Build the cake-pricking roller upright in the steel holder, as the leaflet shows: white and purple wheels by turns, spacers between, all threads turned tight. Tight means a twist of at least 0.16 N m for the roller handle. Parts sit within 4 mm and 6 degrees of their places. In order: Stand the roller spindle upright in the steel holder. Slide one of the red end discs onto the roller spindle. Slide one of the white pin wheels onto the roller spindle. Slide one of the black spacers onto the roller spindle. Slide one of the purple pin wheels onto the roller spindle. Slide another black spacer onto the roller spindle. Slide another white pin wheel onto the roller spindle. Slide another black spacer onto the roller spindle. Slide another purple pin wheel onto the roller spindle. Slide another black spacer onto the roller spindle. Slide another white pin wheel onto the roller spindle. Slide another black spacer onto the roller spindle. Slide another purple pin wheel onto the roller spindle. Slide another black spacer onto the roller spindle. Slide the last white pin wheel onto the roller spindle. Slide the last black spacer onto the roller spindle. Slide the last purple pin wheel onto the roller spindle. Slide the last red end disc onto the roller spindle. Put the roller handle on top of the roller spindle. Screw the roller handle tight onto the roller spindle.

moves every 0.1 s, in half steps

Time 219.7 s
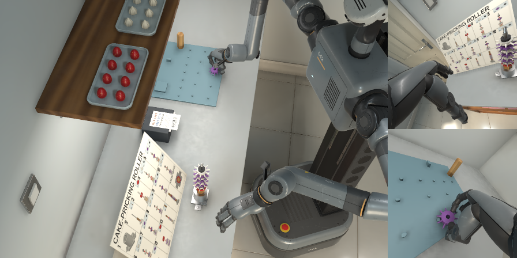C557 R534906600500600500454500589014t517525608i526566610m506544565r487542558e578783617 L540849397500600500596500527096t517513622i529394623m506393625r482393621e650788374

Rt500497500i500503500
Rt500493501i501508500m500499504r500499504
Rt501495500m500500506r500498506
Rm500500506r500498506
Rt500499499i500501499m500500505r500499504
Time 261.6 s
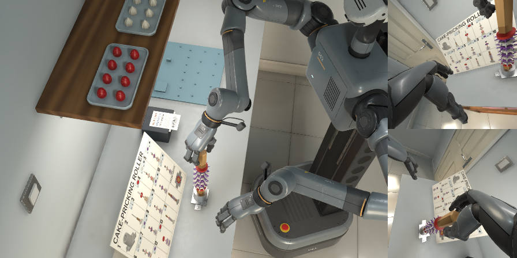C557 R512833443506600507432509428043t516518623i526576625m506576624r487541567e542762545 L540849397500600500596500527096t517513622i529394623m506393625r482393621e649788374

R497500500500412497500
R497500500500428500500e493522510
R498500499500456500500
R500500500500484500500
R502500501
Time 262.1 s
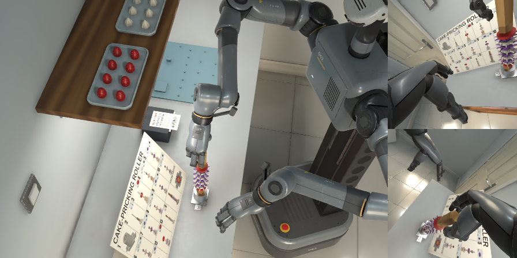C557 R512833443502600509470509405043t516518623i526576625m506576624r487541567e540767548 L540849397500600500596500527096t517513622i529394623m506393625r482393621e649788374

hold
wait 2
Rt500505500i500495500m500495500
hold
Ri499495500m500495500
Rt500503500i499495500m500495500
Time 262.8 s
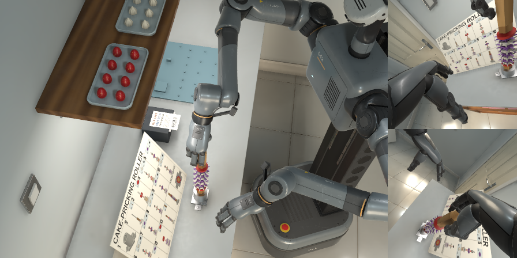C557 R512833443502600509469509405033t516522623i526571625m506571624r487541567e540767548 L540849397500600500596500527096t517513622i529394623m506393625r482393621e649788374

Rt500503500i499495500m500495500
Rt500503500i499494500m500495500
Rt500504500i500499500m500495500
Rt500499500m500495500
Rm500498500
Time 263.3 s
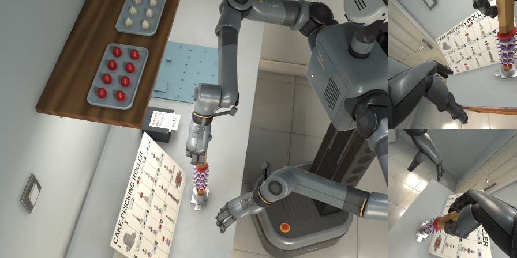C557 R512833443502600509469509405027t516523624i525568625m506564625r487541567e540767548 L540849397500600500596500527096t517513622i529394623m506393625r482393621e649788374

Rt501506499i500494499m500498499r500500499
Rt501514497i499492498m500497498r500500497
hold
R500500500500510500500m500496498r500500497
R500500500500534500500r500500497
R500500500500560500500t502512498r500500497
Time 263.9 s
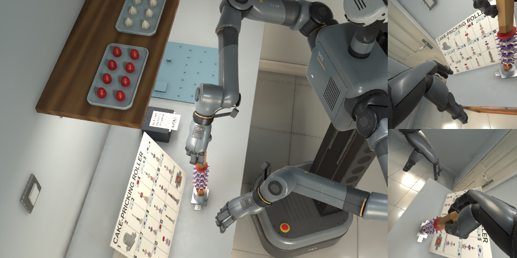C557 R512833443504600508459509409024t516525623i525566625m506564624r487541563e540766548 L540849397500600500596500527096t517513622i529394623m506393625r482393621e649788374

R500500500501580498500i499493499m500495499r500500497e511468478
R501500498500594500500t503514497i499492498m500494498r500500497
R501500498500604500500t503515497i499491498m500493498
R498502499500608500500t503516496m500493497r500501497e516486435
R498502499500608500500
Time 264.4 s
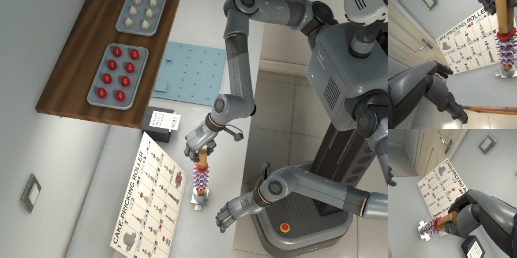C557 R511833443509600503404509473023t516525623i525566625m506564624r487541558e544760537 L540849397500600500596500527096t517513622i529394623m506393625r482393621e649788374

R500502500500608500500e524500418
R501502498501608498500r500501499
R501502498501608498500
R501502498501608498500e533532415
R502504501501604498500
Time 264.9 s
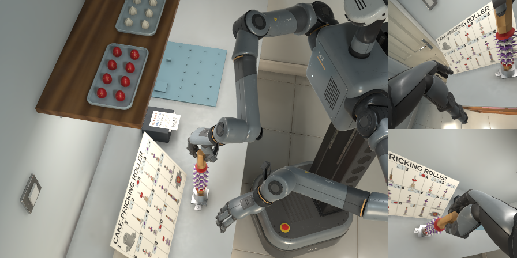C557 R511833443506600494427509567023t516525623i525566625m506564624r486543556e551764515 L540849397500600500596500527096t517513622i529394623m506393625r482393621e649788374

R503504500501592498500
R503504500500572497500
R502504501500538497500
R502504501
hold
